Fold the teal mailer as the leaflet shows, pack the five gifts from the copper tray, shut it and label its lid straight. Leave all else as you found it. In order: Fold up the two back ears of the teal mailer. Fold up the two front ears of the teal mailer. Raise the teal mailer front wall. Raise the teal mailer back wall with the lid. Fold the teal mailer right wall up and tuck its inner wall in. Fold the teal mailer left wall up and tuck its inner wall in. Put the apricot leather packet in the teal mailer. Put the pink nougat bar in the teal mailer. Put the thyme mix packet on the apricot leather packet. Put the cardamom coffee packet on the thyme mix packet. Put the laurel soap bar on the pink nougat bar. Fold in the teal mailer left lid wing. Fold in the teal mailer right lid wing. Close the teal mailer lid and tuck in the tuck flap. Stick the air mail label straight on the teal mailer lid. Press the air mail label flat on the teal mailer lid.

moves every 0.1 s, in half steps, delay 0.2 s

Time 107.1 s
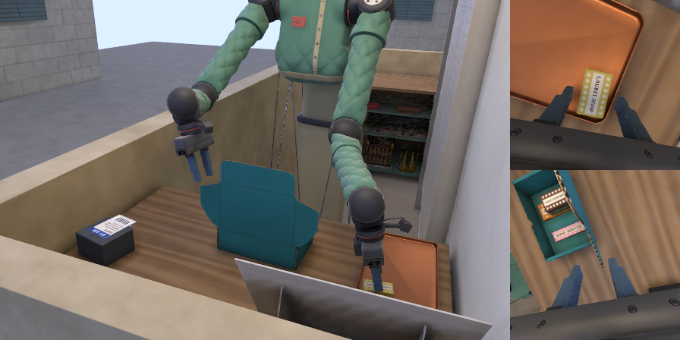C523 R467619522525595483444500417040e453590657 L583667466525597494475500403064e584607597

L498504504
hold
L500496502
L502496502500500500469
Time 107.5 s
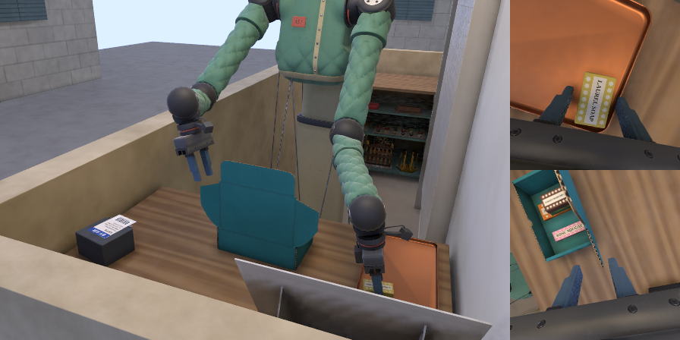C523 R467619522525595483444500417040e453590657 L583670466525597493475500403064e584607597

hold
hold
L498494504
hold
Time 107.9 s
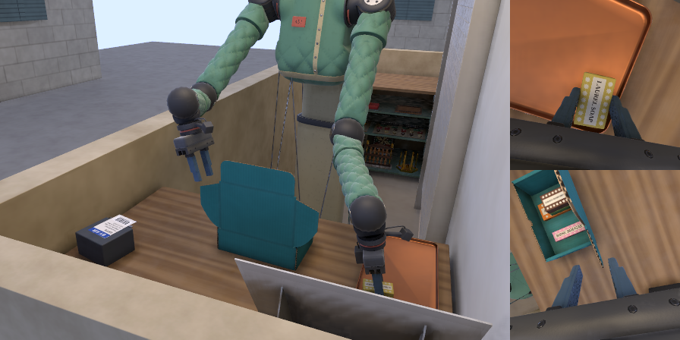C523 R467619522525595483444500417040e453590657 L583670466525597494475500403044e584607597

L498492502
L500484502
L500454504
L500424504
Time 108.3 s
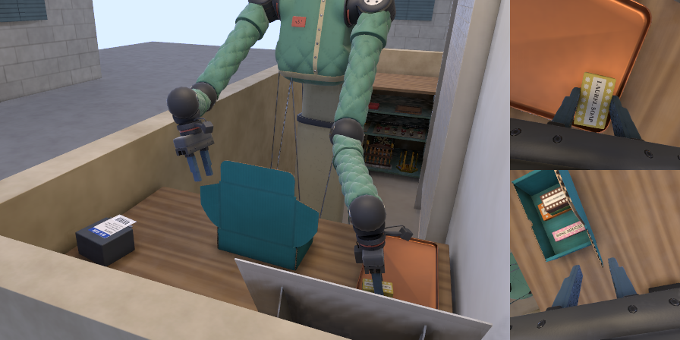C523 R467619522525595483444500417040e453590657 L583669466525597494475500403044e584607597

L500406502
L500412502
L498442502
hold
